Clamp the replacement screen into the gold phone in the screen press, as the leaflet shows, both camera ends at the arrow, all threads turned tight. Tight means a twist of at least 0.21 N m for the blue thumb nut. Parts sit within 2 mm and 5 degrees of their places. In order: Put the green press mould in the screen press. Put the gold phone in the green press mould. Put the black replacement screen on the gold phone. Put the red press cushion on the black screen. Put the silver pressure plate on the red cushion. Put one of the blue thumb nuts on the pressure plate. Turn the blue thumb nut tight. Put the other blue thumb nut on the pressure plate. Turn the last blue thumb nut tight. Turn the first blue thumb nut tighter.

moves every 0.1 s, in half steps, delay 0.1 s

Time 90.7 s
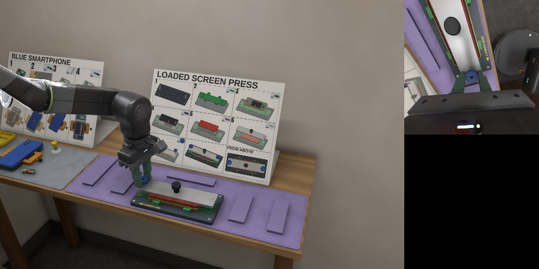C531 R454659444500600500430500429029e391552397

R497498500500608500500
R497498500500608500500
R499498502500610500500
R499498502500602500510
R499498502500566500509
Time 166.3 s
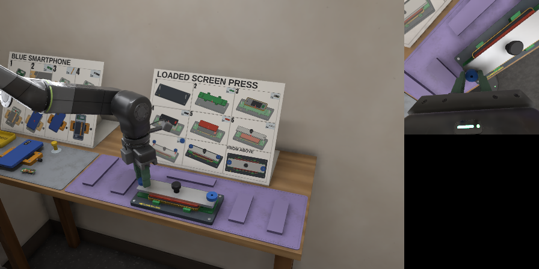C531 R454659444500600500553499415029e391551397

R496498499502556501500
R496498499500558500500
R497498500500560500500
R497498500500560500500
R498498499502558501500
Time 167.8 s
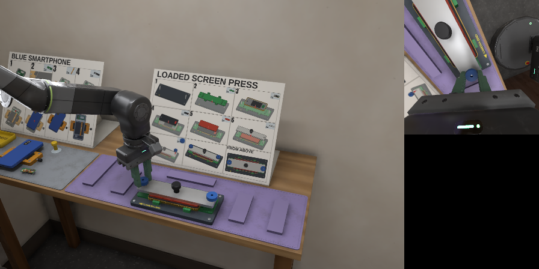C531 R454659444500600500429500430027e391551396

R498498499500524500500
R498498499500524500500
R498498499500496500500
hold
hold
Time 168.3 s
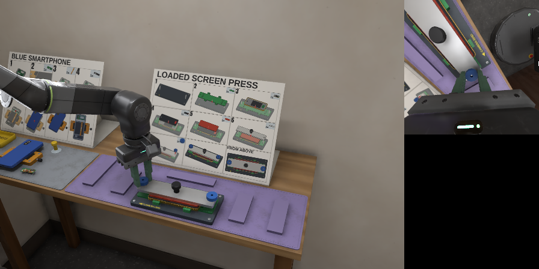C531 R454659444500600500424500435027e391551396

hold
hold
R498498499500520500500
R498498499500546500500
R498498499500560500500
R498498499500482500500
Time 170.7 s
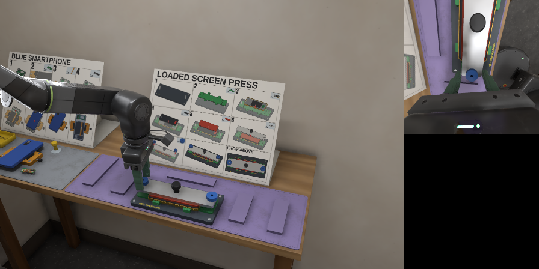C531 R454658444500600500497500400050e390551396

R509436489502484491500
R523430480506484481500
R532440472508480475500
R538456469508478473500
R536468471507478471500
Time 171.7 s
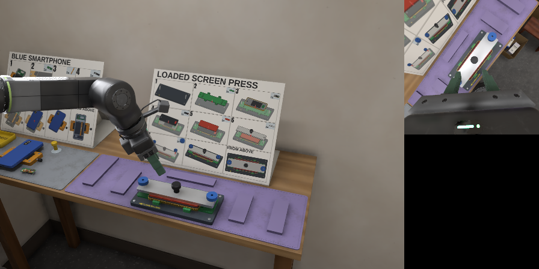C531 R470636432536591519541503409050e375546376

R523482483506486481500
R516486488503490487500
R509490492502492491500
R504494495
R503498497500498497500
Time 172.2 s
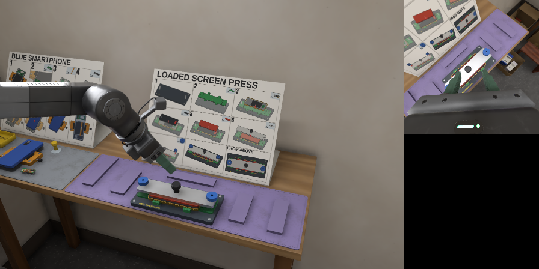C531 R475632428545585527551500414050e373546374

hold
hold
hold
hold
hold
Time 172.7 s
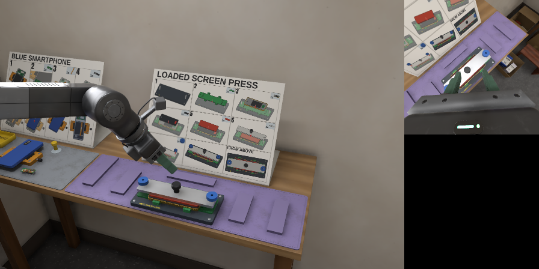C531 R475632428546585527552500414050e373546374

hold
hold
hold
hold
hold
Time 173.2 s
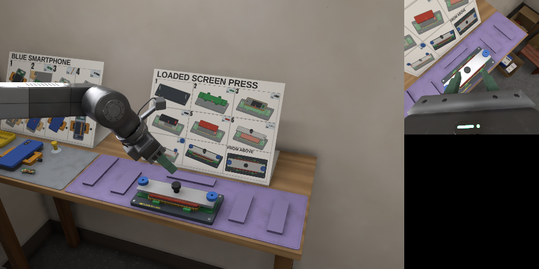C531 R475632428546585527551500414050e373546374

done
